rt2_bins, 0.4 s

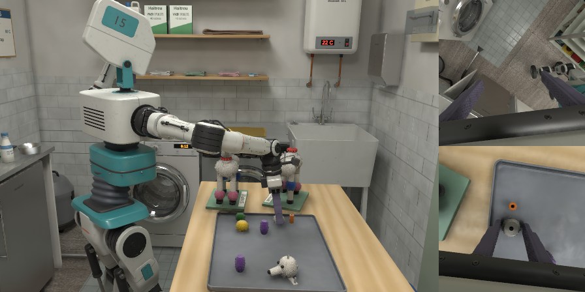R 330 -570 27, 11 -13 -99, -73 -68 1, 48. L 350 476 437, 0 0 -100, 0 -100 0, 128. Base. Camera -689 -1346 621, 66 71 -25, 73 -68 1

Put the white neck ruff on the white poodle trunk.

0 128 128 125 128 128 128 206 128 128 128 128 128 128 0 128 128 128
